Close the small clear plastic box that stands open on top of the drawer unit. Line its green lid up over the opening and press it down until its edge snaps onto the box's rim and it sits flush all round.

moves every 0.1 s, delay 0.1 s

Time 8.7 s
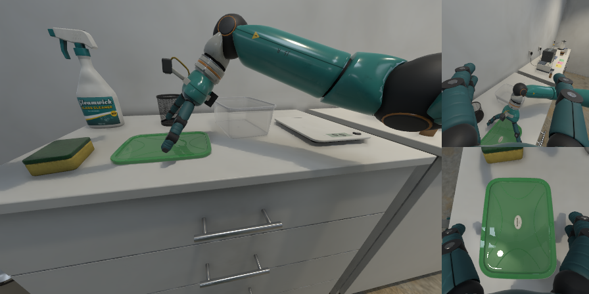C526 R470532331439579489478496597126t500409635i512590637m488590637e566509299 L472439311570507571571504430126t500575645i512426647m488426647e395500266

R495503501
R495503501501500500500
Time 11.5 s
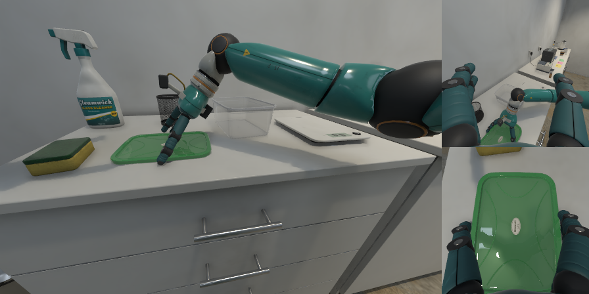C526 R467539332439579490478495597126t500418642i512575646m488583642e564511298 L472439311570507571571504430126t500575645i512426647m488426647e395500267

Rt500504501i500499500m500494502
Rt500506503i500499501m500493503
hold
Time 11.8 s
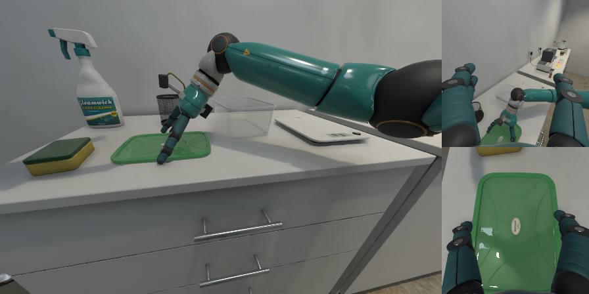C526 R467539332439579490478495597126t500418642i512572647m488582642e564511299 L472439311570507571571504430126t500575645i512426647m488426647e395500267

R500503500t500507503i500498501
R500502500
R500500500
R500498500
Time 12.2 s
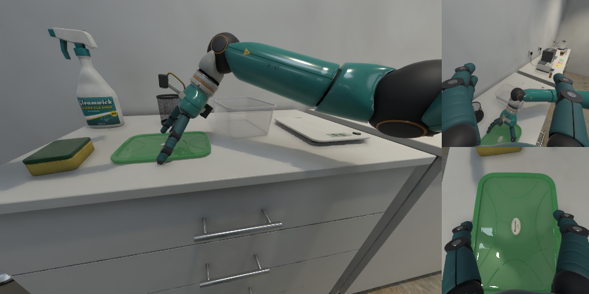C526 R467539332439579490478495597126t500419642i512571648m488582642e564511299 L472439311570507571571504430126t500575645i512426647m488426647e395500267

R500493500
R500487500t500505502
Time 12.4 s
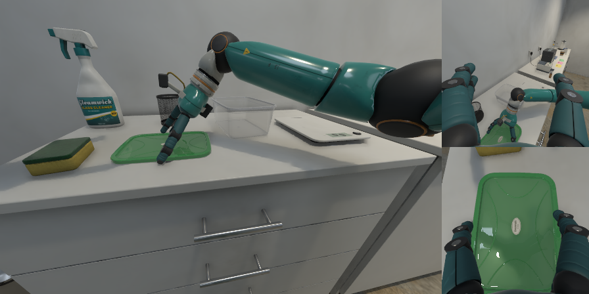C526 R467539332439579490478495597126t500420643i512570648m488582642e564511299 L472439311570507571571504430126t500575645i512426647m488426647e395500267

R500480500500501501500
R500476500500503501500
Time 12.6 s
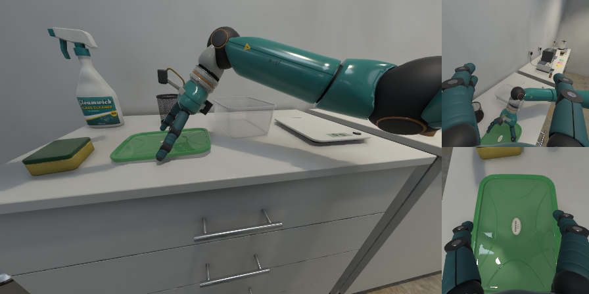C526 R467536332439579490478495597126t500420643i512570648m488582642e564509299 L472439311570507571571504430126t500575645i512426647m488426647e395500266

R500475500500507500500
R500474500500512500500
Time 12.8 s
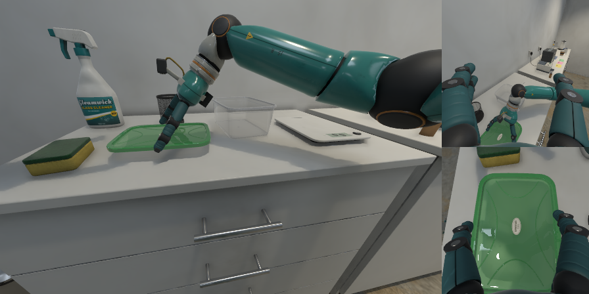C526 R467531332438578491480495598126t500420643i512570648m488582642e564508300 L472439311570507571571504430126t500575645i512426647m488426647e395500266

R502471501500515500500
R504469502500517500500e503491504
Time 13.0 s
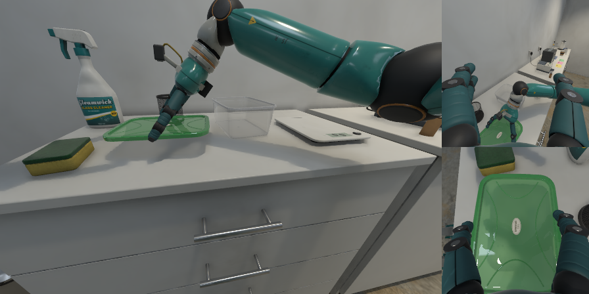C526 R467525332438578497488495599126t500420643i512570648m488582642e565506301 L472439311570507571571504430126t500575645i512426647m488426647e395500266

R509469505500518500500e504491504
R513471509500519500500
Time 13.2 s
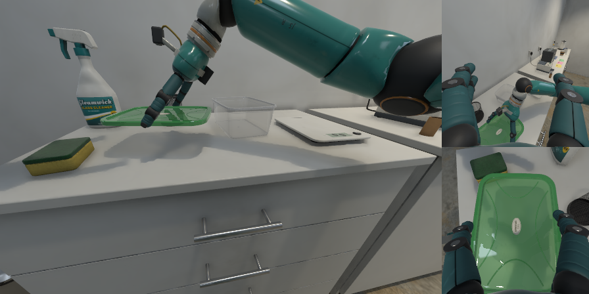C526 R468518333438578505501495600126t500420643i512570648m488582642e566504302 L472439311570507571571504430126t500575645i512426647m488426647e395500266

R519477514499519500500
R523484517499518500500
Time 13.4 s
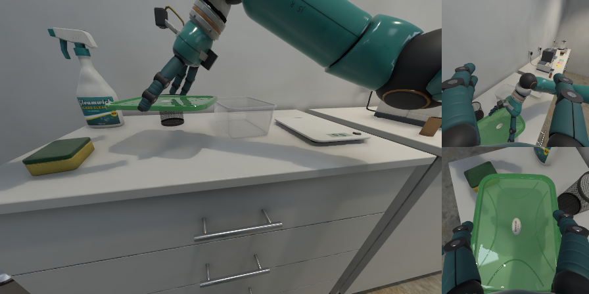C526 R471512335439578514516495599126t500420642i512570648m488582642e568501303 L472439311570507571571504430126t500575645i512426647m488426647e395500266

R525489519500518500500
R526492520500518499500
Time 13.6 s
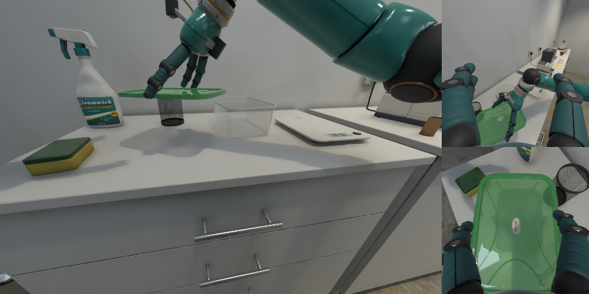C526 R476508339441578521529496596126t500420642i512570648m488582642e571500303 L472439311570507571571504430126t500575645i512426647m488426647e395500267

R527495520500519499500
R526496520500519500500e511500498
